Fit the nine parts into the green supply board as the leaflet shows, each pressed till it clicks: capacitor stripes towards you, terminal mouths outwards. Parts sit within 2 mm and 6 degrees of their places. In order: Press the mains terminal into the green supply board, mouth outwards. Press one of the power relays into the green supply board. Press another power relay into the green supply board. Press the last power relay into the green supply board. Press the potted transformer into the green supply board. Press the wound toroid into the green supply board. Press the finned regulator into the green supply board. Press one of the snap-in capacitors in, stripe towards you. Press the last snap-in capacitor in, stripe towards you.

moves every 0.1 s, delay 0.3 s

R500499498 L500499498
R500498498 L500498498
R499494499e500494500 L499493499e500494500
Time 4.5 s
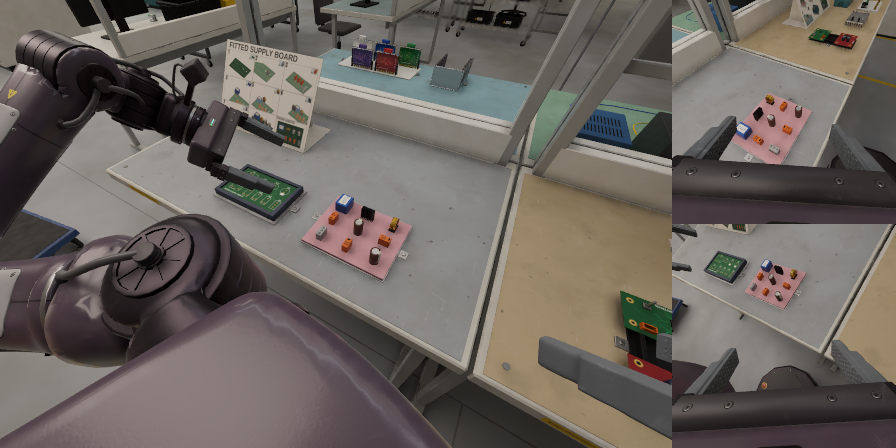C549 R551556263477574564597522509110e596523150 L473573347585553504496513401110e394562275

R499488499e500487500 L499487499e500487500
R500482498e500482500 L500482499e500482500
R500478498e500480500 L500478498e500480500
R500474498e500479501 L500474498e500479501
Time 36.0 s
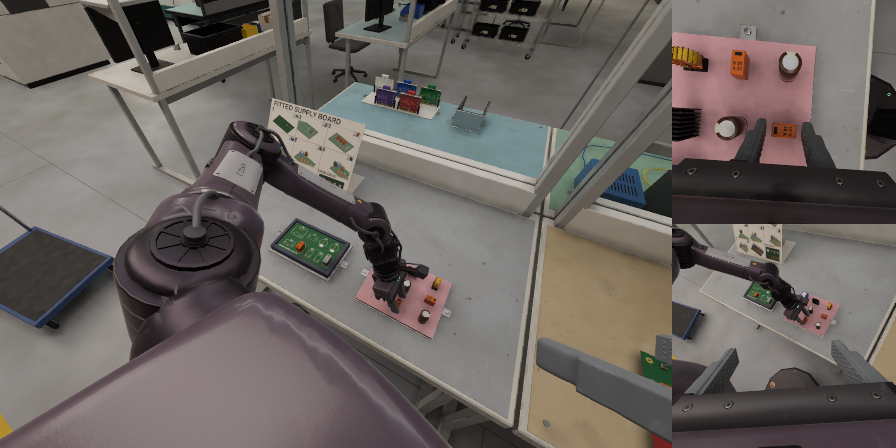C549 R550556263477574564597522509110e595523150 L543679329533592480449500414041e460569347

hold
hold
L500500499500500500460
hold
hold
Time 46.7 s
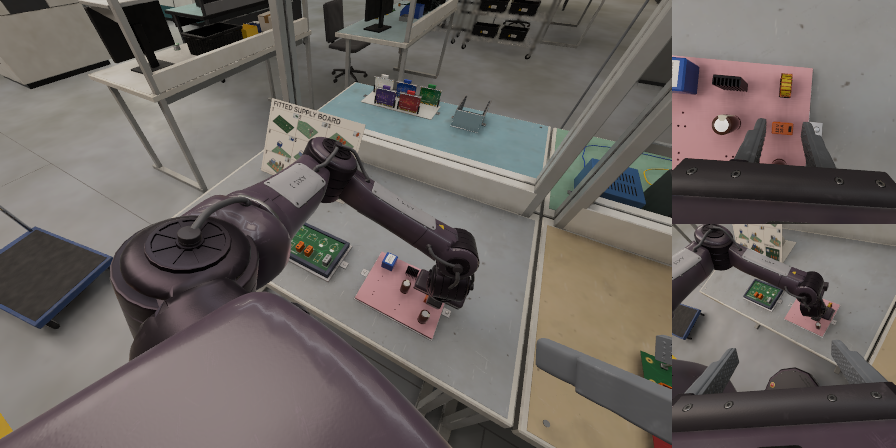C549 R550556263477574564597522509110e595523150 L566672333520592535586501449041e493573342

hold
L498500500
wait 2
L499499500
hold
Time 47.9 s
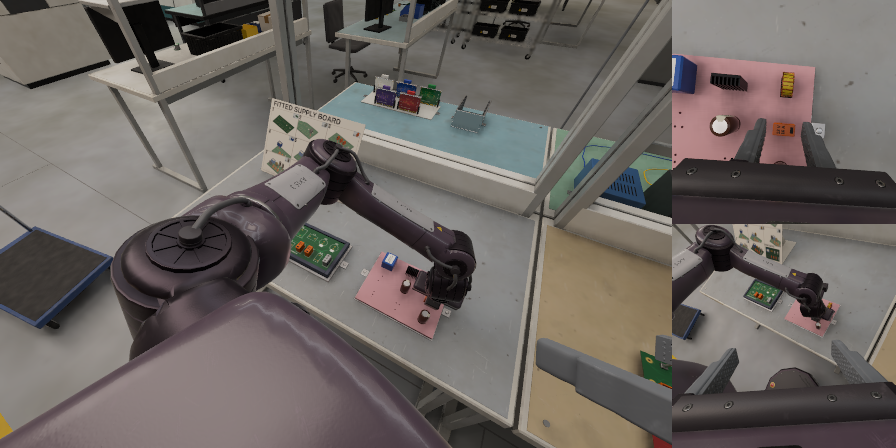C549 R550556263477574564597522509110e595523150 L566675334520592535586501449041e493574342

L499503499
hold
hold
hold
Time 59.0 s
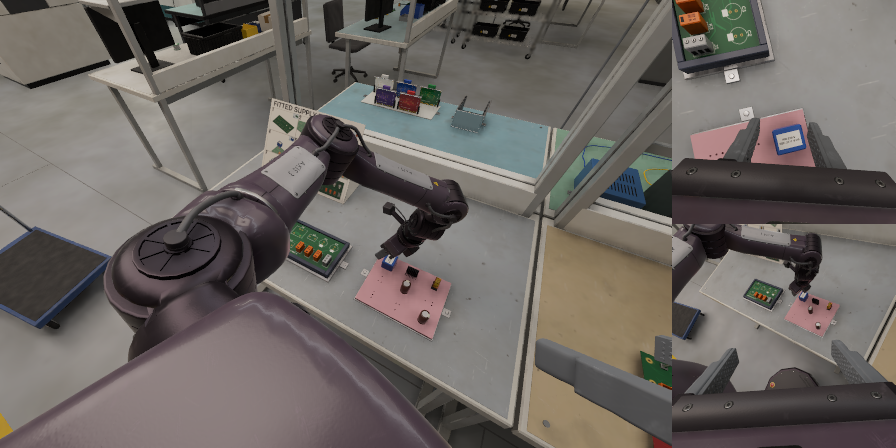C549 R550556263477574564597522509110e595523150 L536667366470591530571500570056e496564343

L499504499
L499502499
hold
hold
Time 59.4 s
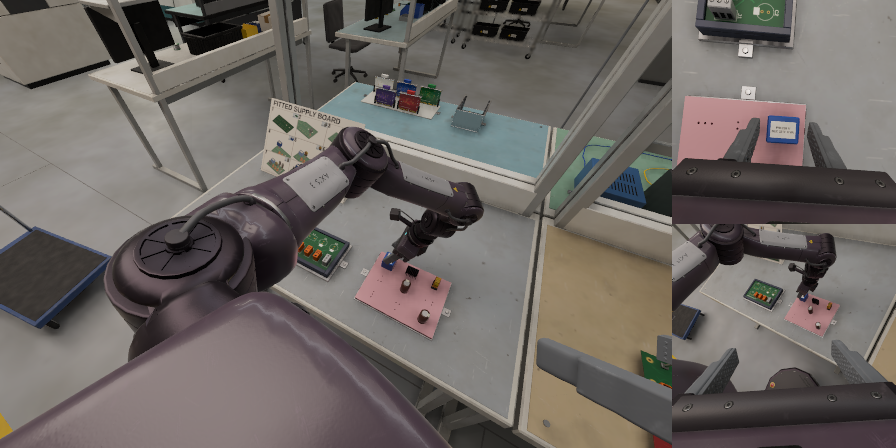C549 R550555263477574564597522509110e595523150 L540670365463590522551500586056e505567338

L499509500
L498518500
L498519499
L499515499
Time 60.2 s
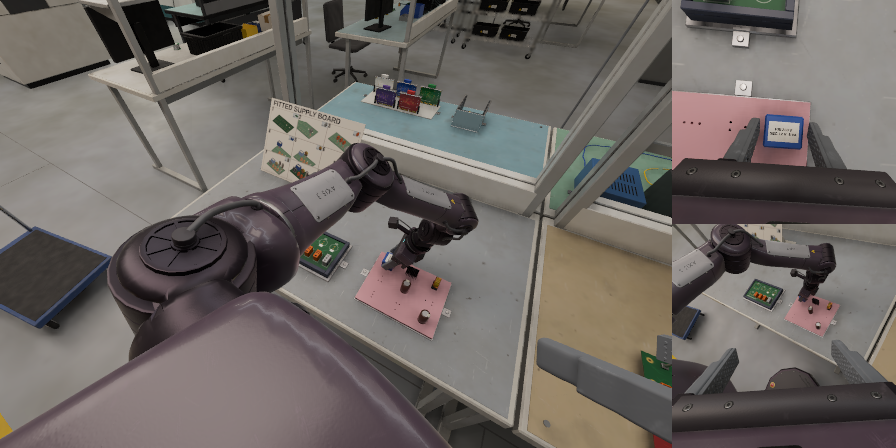C549 R550555263477574564597522509110e595523150 L540678365463590522551500586056e507573335

hold
hold
L499499500500500500460
L499499499500500500460
L498499499500500500460
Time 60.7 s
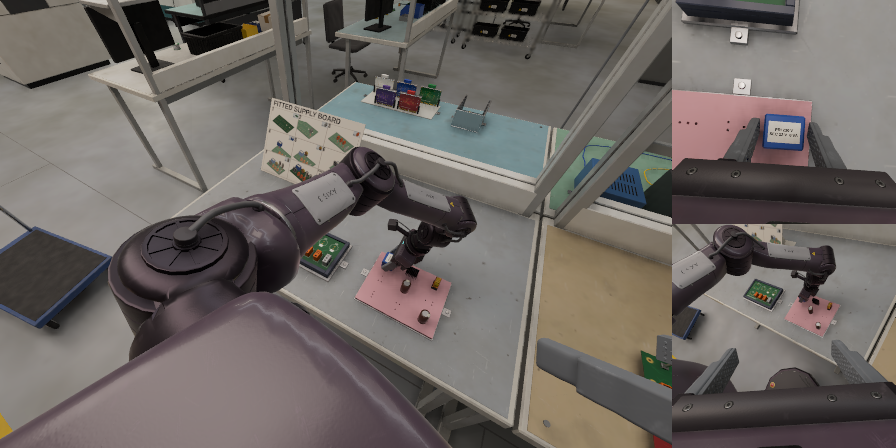C549 R550555263477574564597522509110e595523150 L540680365463590522551500586056e508574334

hold
hold
L499499499500500500460
L499499499500500500490
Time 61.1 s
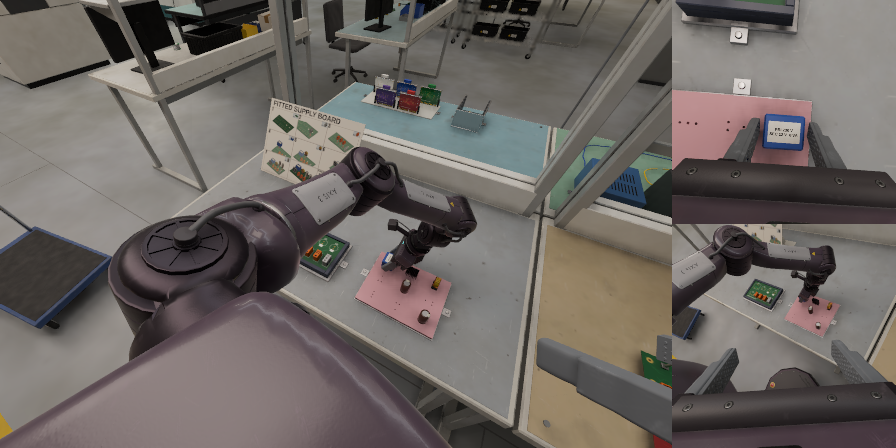C549 R550555263477574564597522509110e595523150 L540680365463590522551500586055e508574334

L499499499500500500490
L499494499500500500490
L499486499
L498478500500501499500
L495474501500502500500
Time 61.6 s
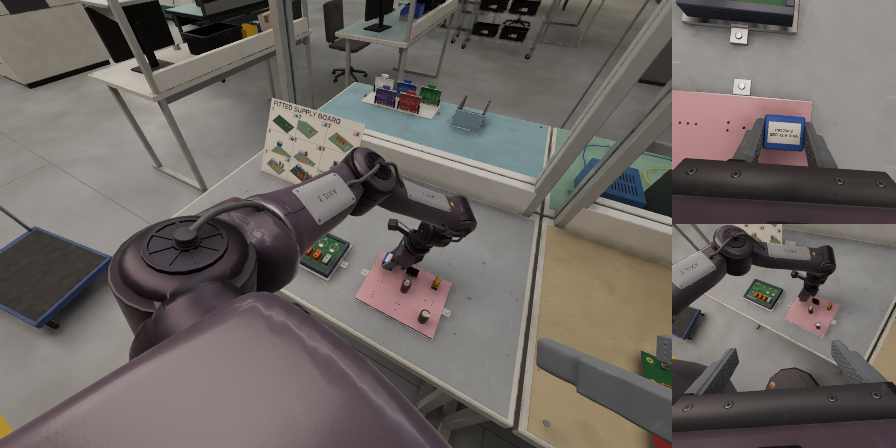C549 R550555263477574564597522509110e595523150 L540680365463590522551500586043e508574334

L486475505500508500500
L476482511500516500500
L466489516500522500500e460480520
L461495517500526500500e455482517
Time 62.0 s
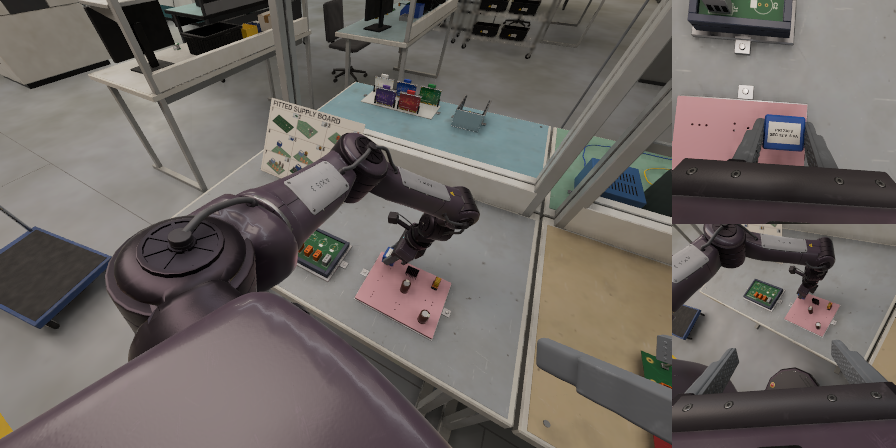C549 R550555263477574564597522509110e595523150 L539672366464590523553500585043e504568338

L456497519500527500500e446485514
L451498520500527500500e435489510
L448499520500528500500e425496502
L447499522500528500500e418500493
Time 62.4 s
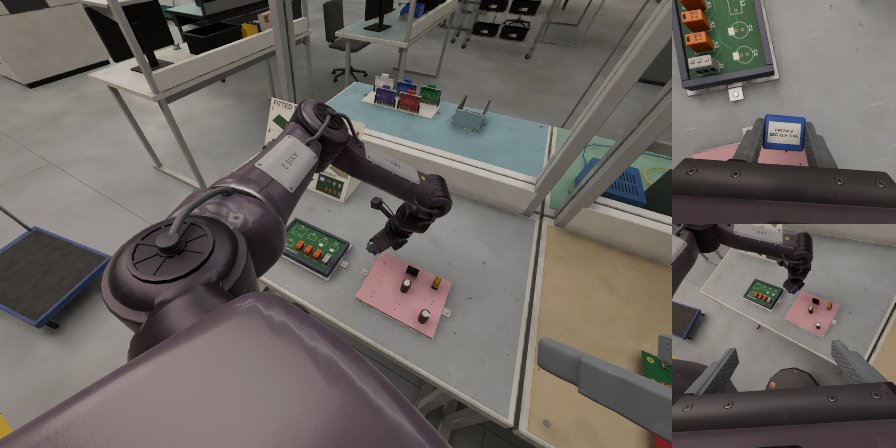C549 R550555263477574564597522509110e595523150 L526667372473590533577500564043e486559347

L447499522500528500500e418501483
L447498522500528500500
L449498521501528500500
L454498519501528499500
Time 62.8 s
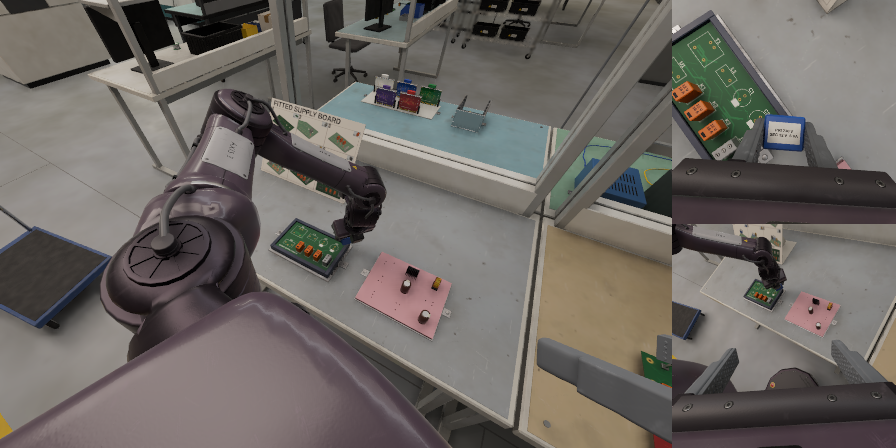C549 R550555263477574564597522509110e595523150 L504667382489591541596500527043e453557348

L459500516500527500500
L465502514500526500500
L471505511501523500500
L478509508501517500500
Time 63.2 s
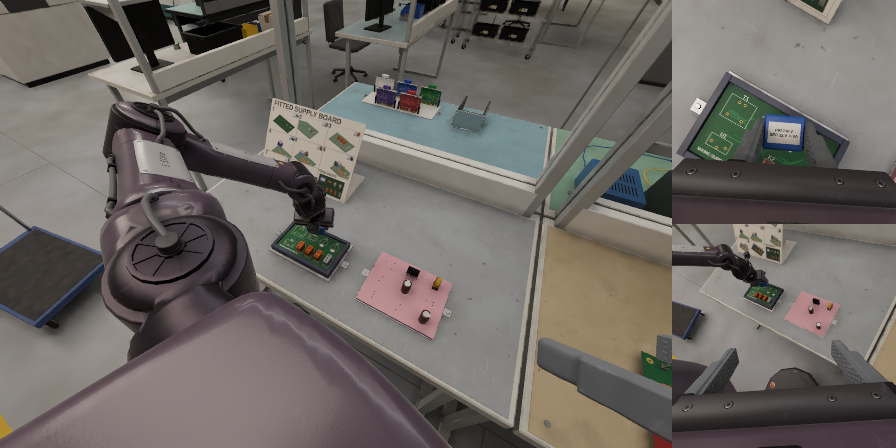C549 R550555263477574564597522509110e596523150 L482667391507590542599500485043e425556335

L486511505500510500500
L493511502500505500500
L498508499
L500503498
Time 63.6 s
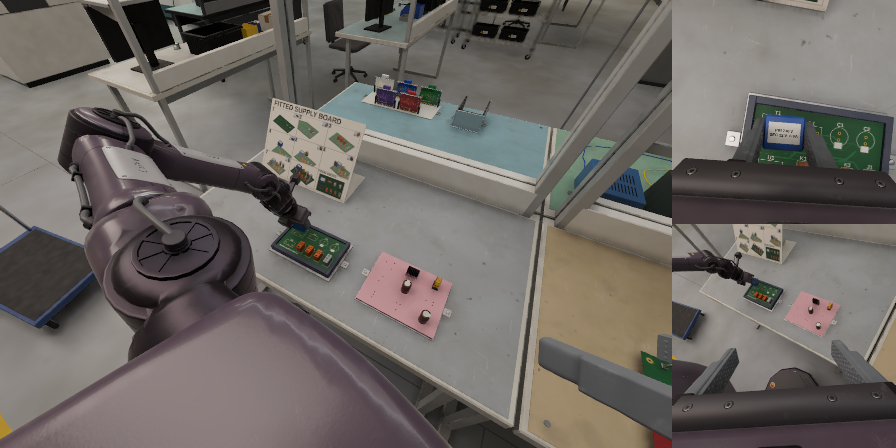C549 R551555263477574564597522509110e596523150 L469670397520590538588500453043e418555330

L500500498
L499499498
hold
hold
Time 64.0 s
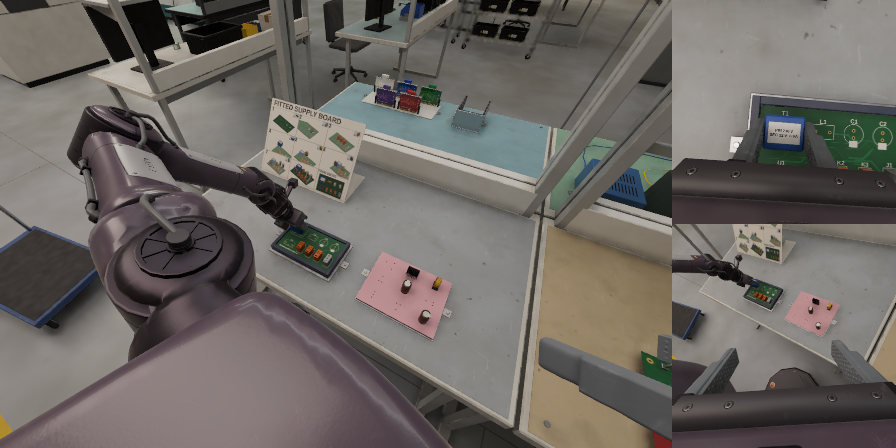C549 R551555263477574564597522509110e596523149 L468674397522590537586500449043e420555331

hold
hold
hold
L501498498
L501498497
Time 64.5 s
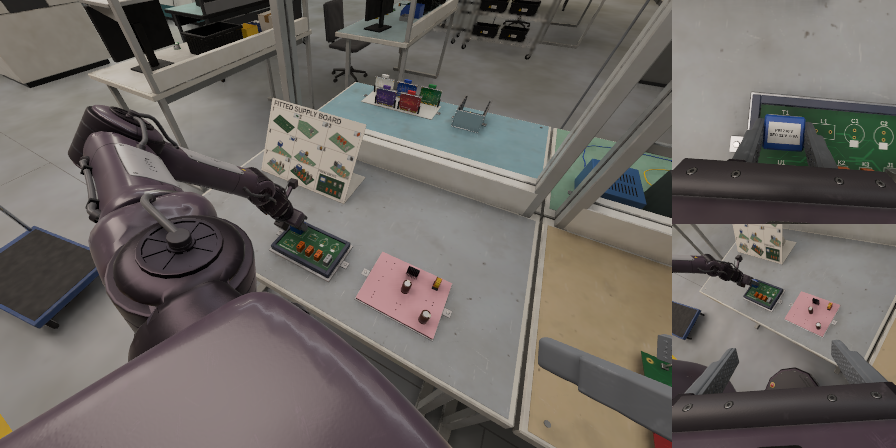C549 R551555263477574564597522509110e596523150 L467674397522590537586500449043e420555332

hold
hold
L500498499
hold
L500501499
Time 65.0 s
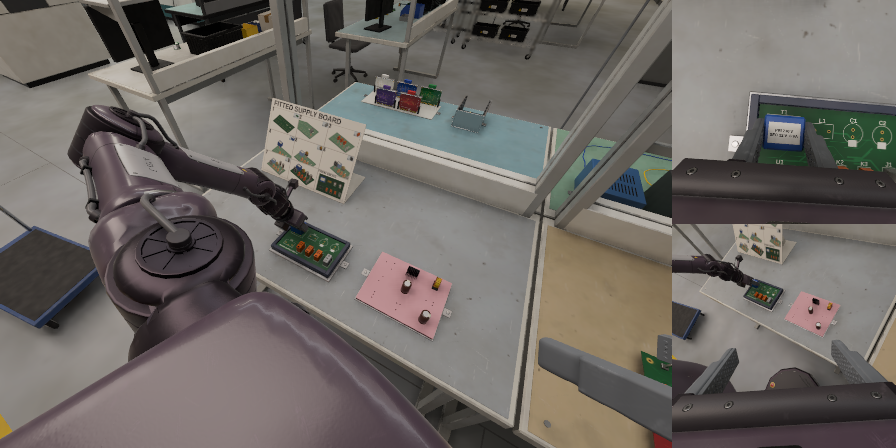C549 R551555263477574564597522509110e596523150 L468674397522590537586500449043e420555332

L501503499
L500502500
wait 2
L499498498
hold
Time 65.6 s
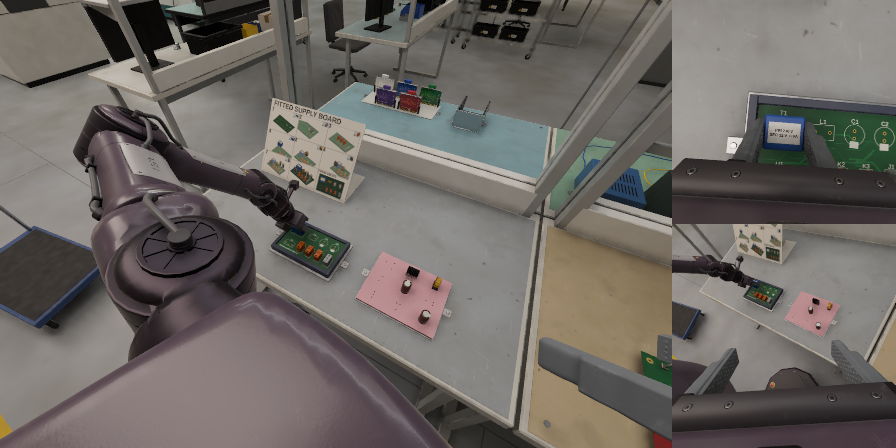C549 R551555263477574564597522509110e596523150 L468676398522590537586500449043e421555333

L500499497
L501499497
L502499498
L500501499
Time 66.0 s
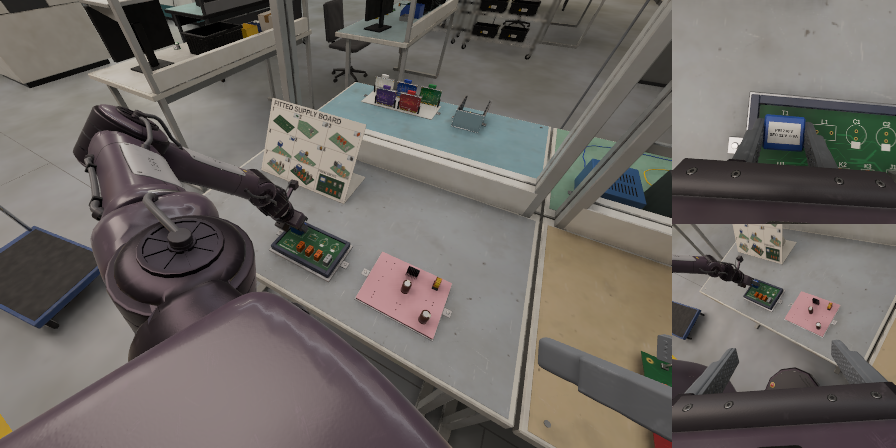C549 R551555263477574564597522509110e596523150 L468676398522590537586500449043e421555333

L500503499
L500502499
hold
hold
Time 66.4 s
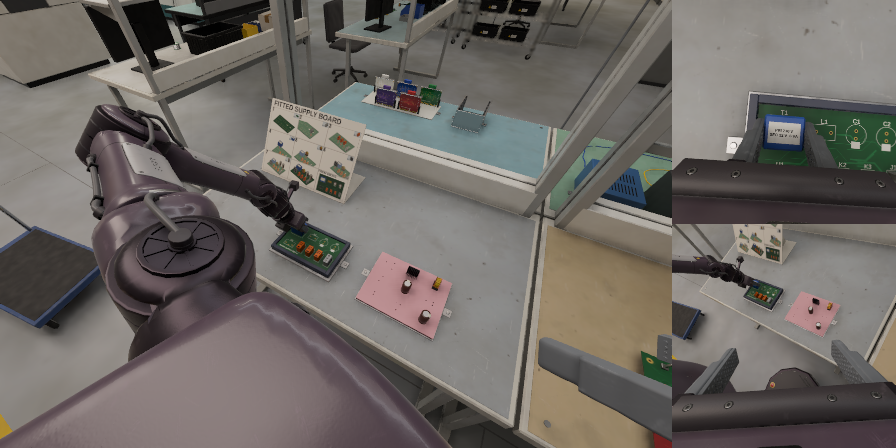C549 R551555263477574564597522509110e596523150 L468676397522590537586500449043e422555333

L499503499
L499505499
L499508499
L499510499
hold
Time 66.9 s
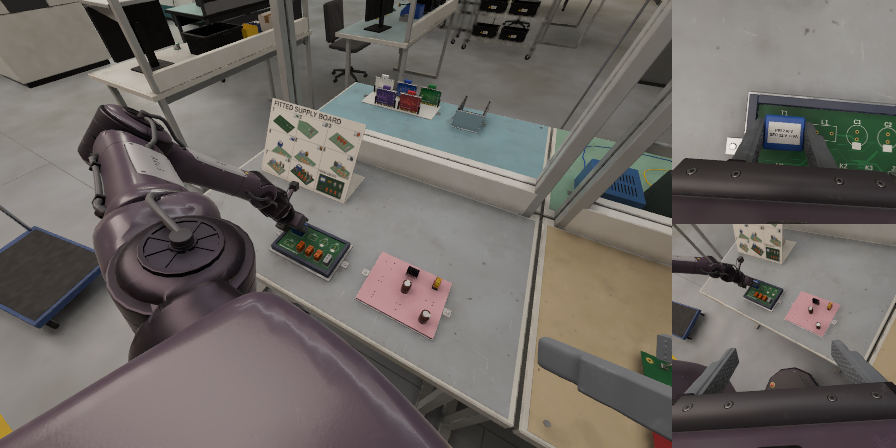C549 R551555263477574564597522509110e596523150 L468677398522590537586500449043e422556334

L500510499
L500507499
L500505499
L500503499
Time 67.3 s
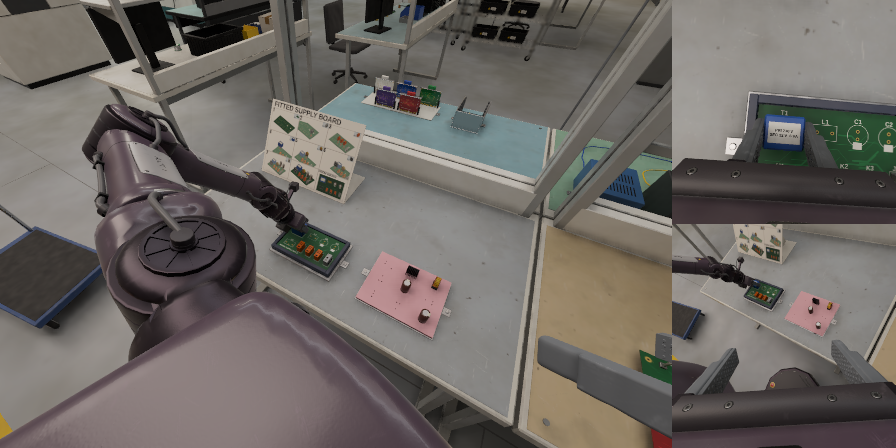C549 R551556264477574564597522509110e596523152 L468677399522590538586500449043e423556336

L500502499
hold
L500501499
hold
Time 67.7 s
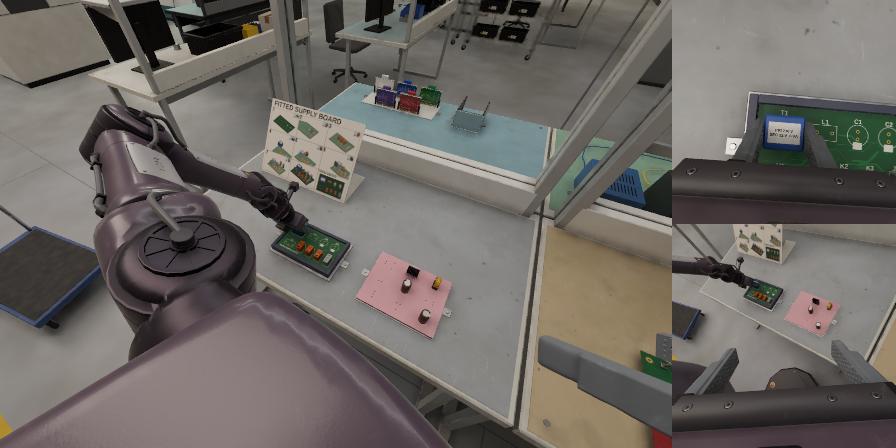C549 R551555263477574564597522509110e596523151 L468677398522590538586500449043e423556334

hold
L500502499499500500510
L500502499499500500506
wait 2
L500494499
L499484498
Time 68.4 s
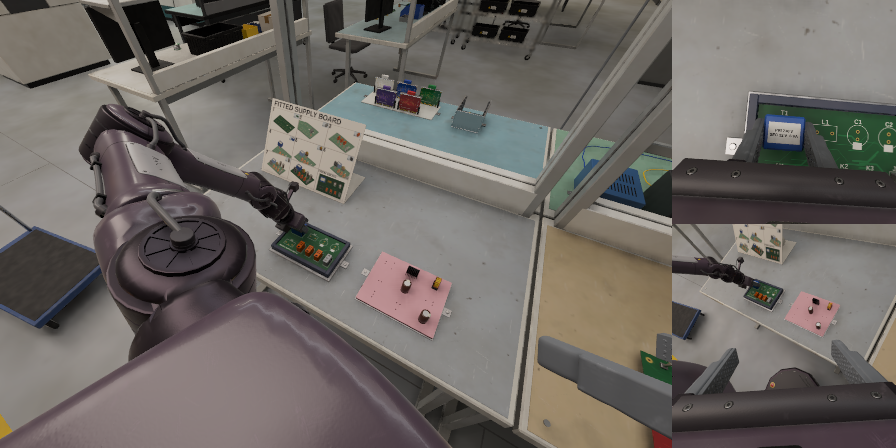C549 R551555263477574564597522509110e596523151 L468677398522590537586500449049e423556334

L500476497
L502473496
L511475494
L523482489
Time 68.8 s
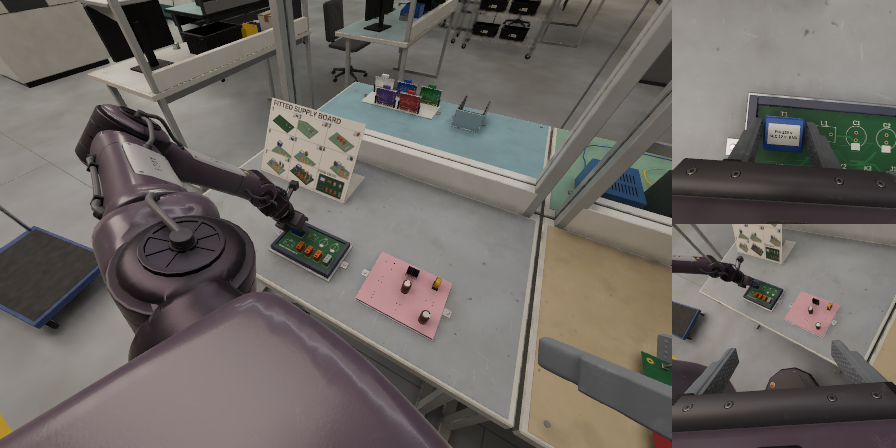C549 R551555263477574564597522509110e596523149 L468675397522590537586500449049e421555332

L533489484
L540494480
L546497477
L550499474
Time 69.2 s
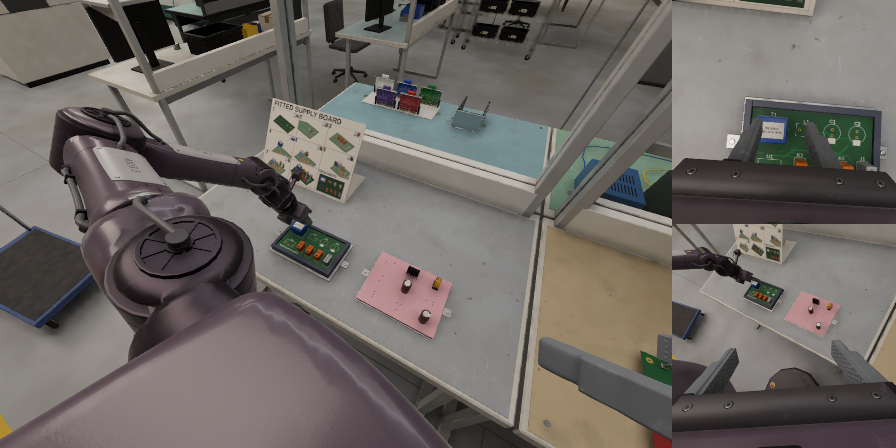C549 R551555263477574564597522509110e596523150 L473665395522590537586500449049e417554329

L553500473
L554500472
L555499472
L556499472
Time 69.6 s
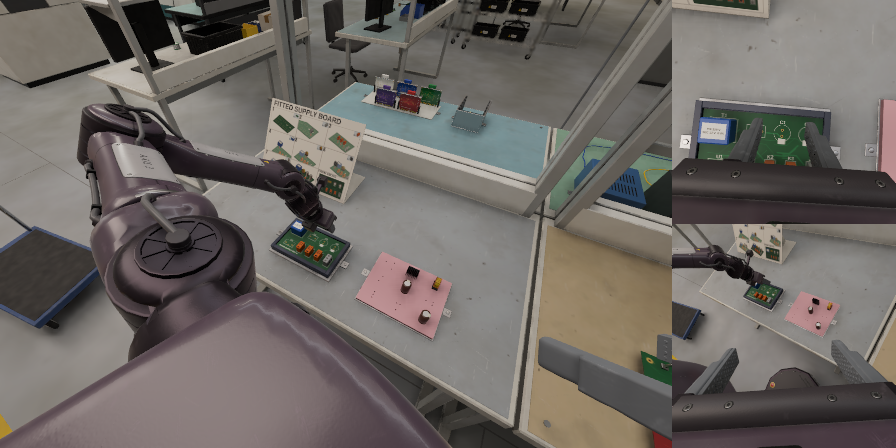C549 R551555263477574564597522509110e596523150 L493664386522590537586500449049e423555334

L556500472
L556500472e555507517
L555499472e556507513
L555498472
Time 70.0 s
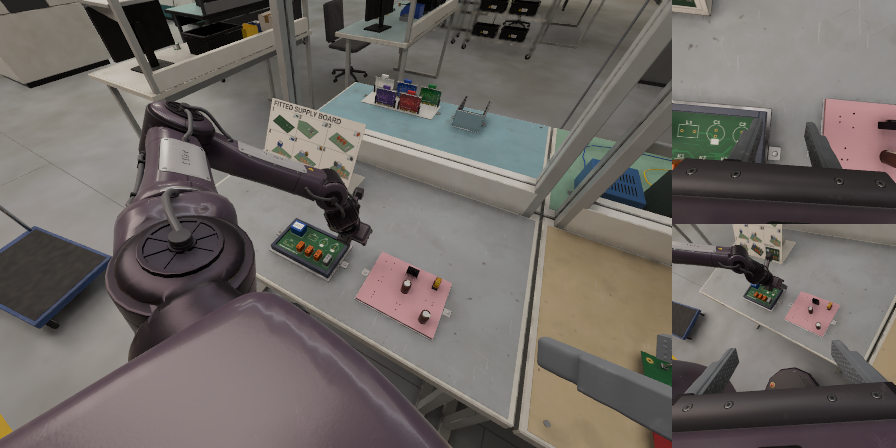C549 R550555263477574564597522509110e596523150 L517664374522590537586500449049e438558343

L553500472
L552499474
L548500476
L544502477
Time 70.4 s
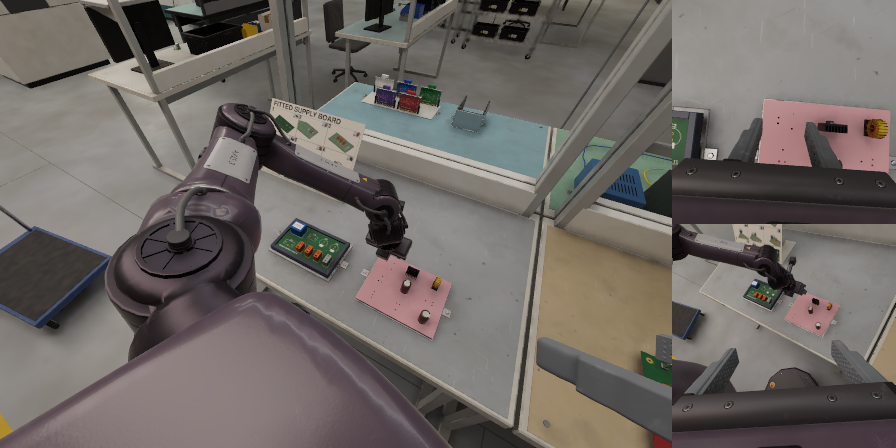C549 R550555263477574564597522509110e595523150 L542664362522590537586500449049e462562348

L537504481
L530506485
L520509489e526506490
L510510493
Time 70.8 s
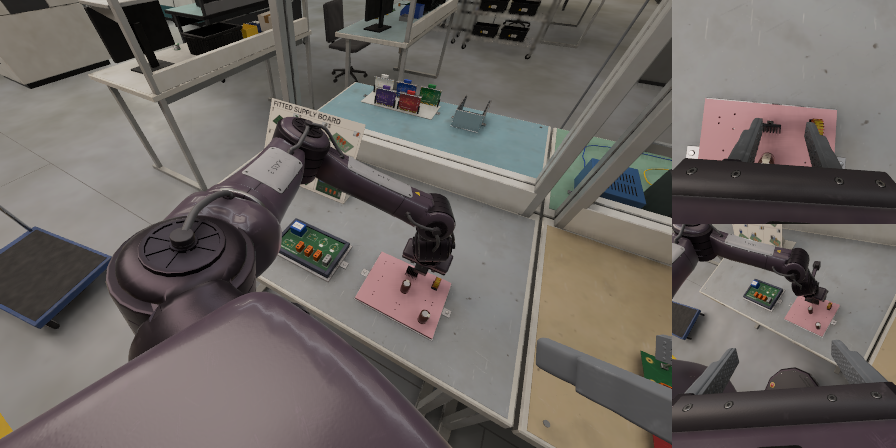C549 R550555263477574564597522509110e595523150 L564665351522590537586500449049e484567346

L503508498
L500505499
L499501500
hold
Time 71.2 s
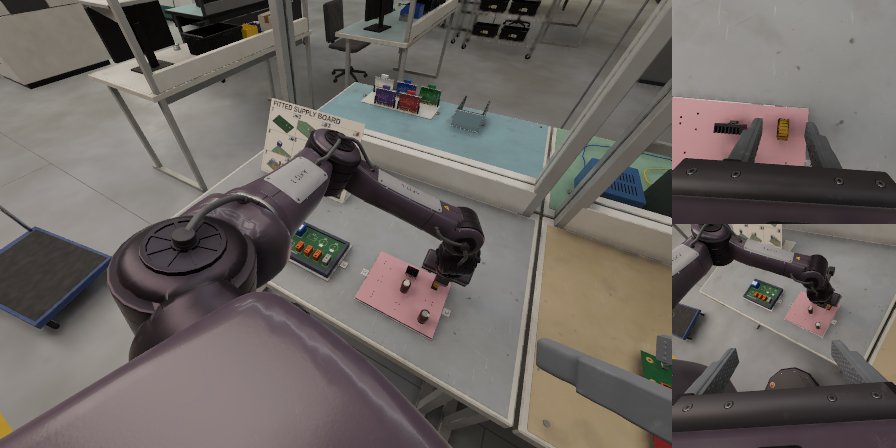C549 R550555263477574564597522509110e595523150 L573669347522590537586500449049e494570342

hold
hold
hold
hold
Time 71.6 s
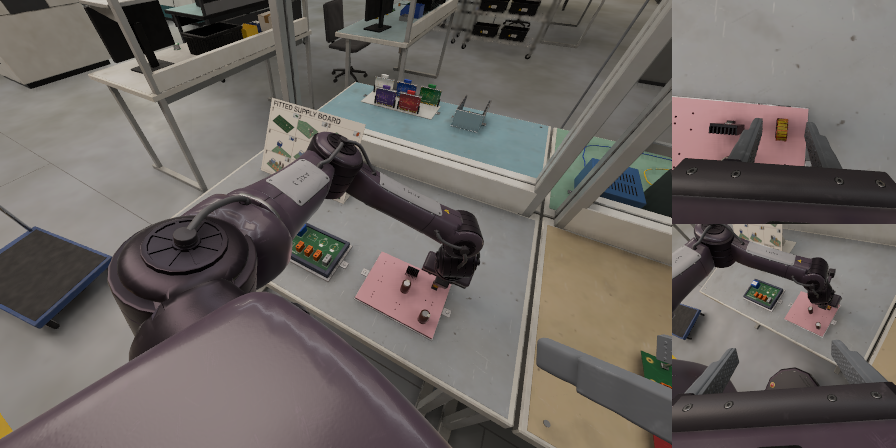C549 R550555263477574564597522509110e595523150 L574670346522590537586500449049e495571342

L498500501
hold
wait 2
L499508499501500500478
L499517499
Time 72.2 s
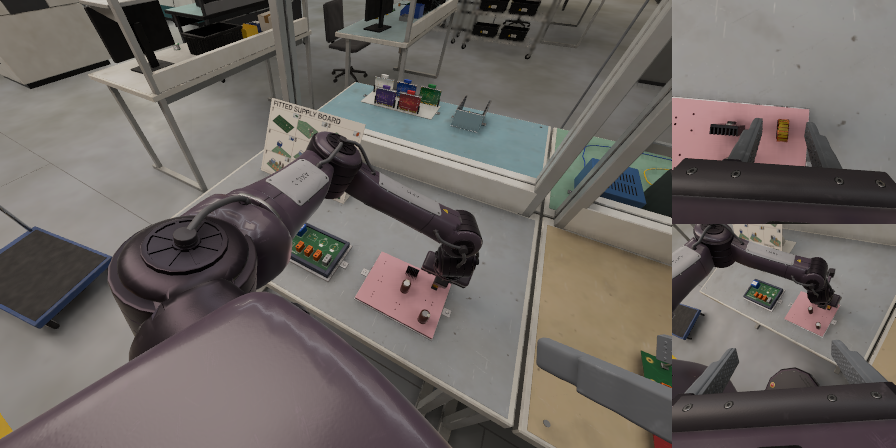C549 R550555263477574564597522509110e595523150 L574670347522590537586500449049e495571342

L499519499
L499516499
L499509499
L499504499
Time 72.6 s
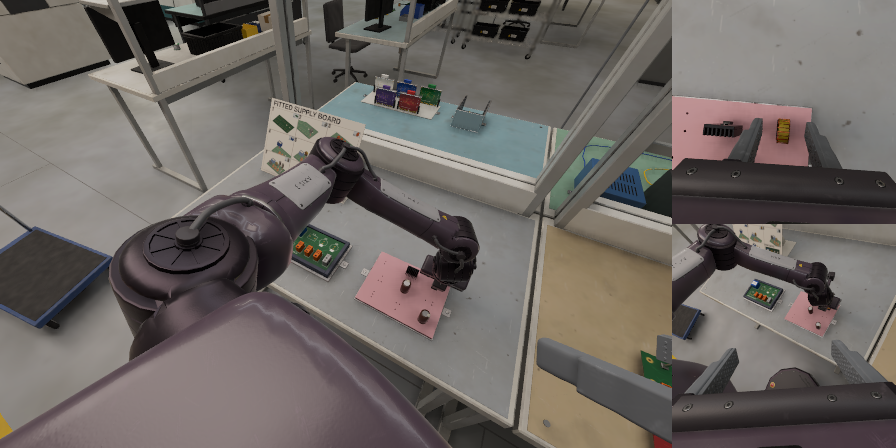C549 R550555263477574564597522509110e595523150 L574675347522590537586500449049e496573341

hold
hold
hold
L499499500500500500473
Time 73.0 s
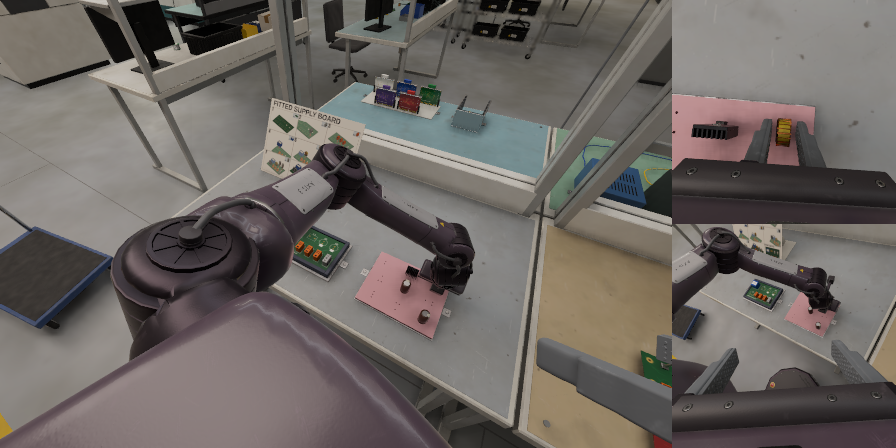C549 R550555263477574564597522509110e595523150 L574679347522590537586500449027e497575340

hold
hold
hold
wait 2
L499494499
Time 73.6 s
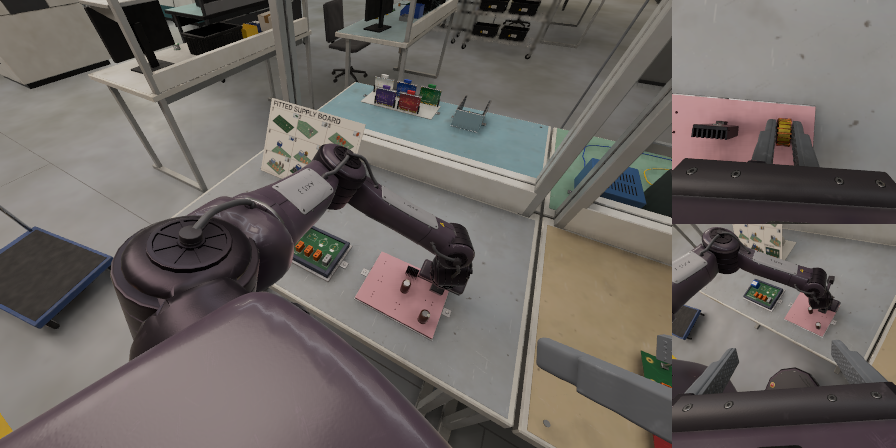C549 R550555263477574564597522509110e595523150 L574679347522590537586500449015e497575340

L499485499
L499477500
L499474500
L496473501500499500500
L490474504500496500500
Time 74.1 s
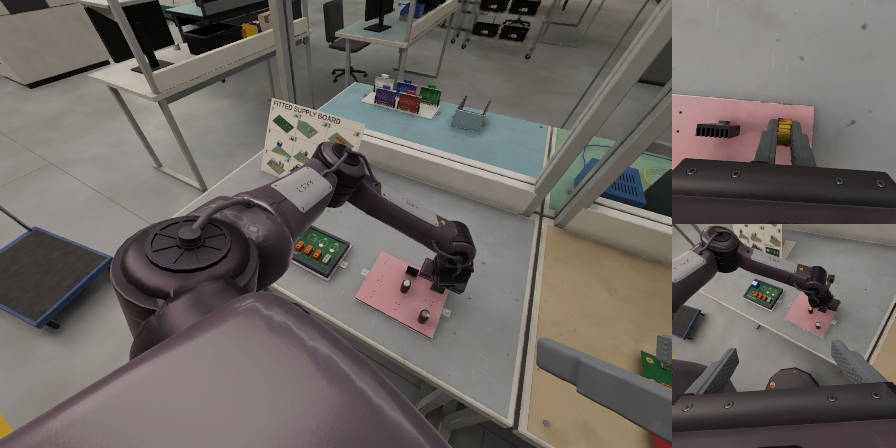C549 R550555263477574564597522509110e595523150 L574676346522590537586500449014e496574341

L480479509500491500500
L469487514499484500500e486493506
L460494518500480500500
L454498521500478500500
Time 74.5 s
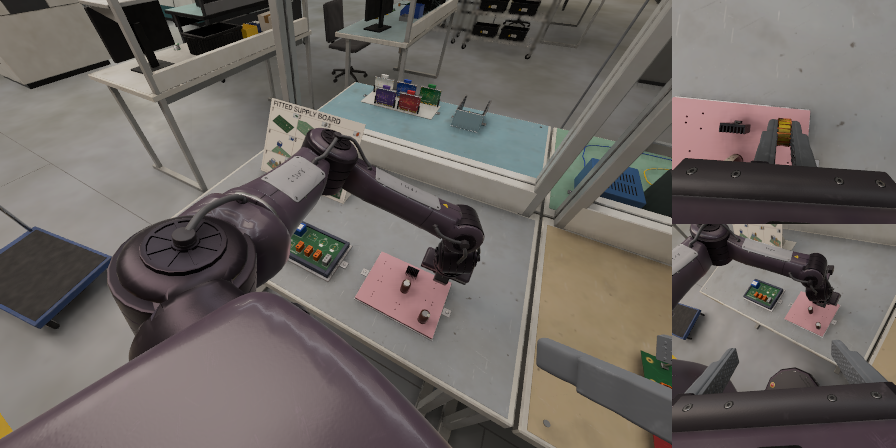C549 R550555263477574564597522509110e595523150 L572665348521590538587500451014e492569343

L449501524500477501500
L445502525500476501500
L442502526500476500500
L442501526500476500500
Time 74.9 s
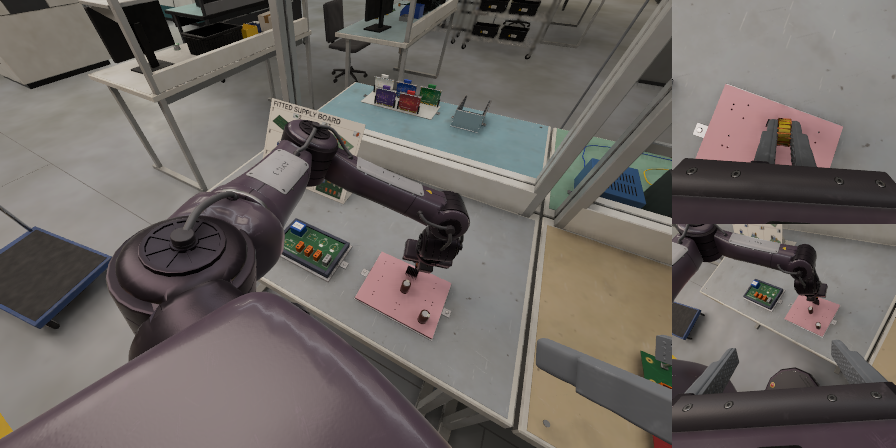C549 R550555263477574564597522509110e595523150 L555662355510590542597499478014e483567346

L442501526500476500500
L442502525500476501500e475495500
L442502525500476501500e474495499
L443501525501476500500e475494498
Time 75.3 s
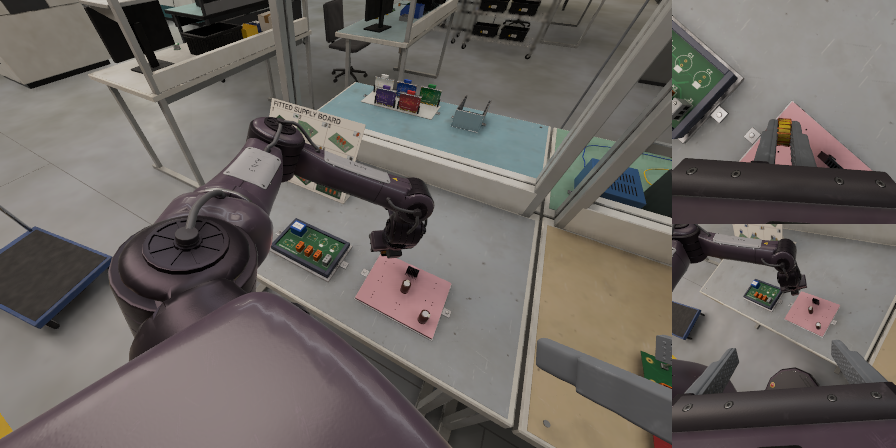C549 R550555263477574564597522509110e595523150 L531663367494590543599500514014e469567348

L445501523501476500500
L449501521500476500500
L454503518500477500500
L459505516500478500500
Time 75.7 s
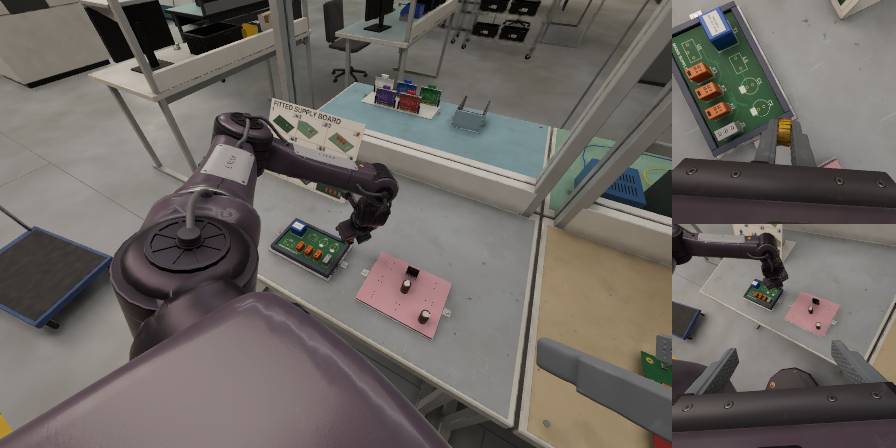C549 R550555263477574564597522509110e596523150 L505664379479590538587500550014e456564348

L467509513500481501500
L475513509500486501500
L486514504501491500500
L494513501
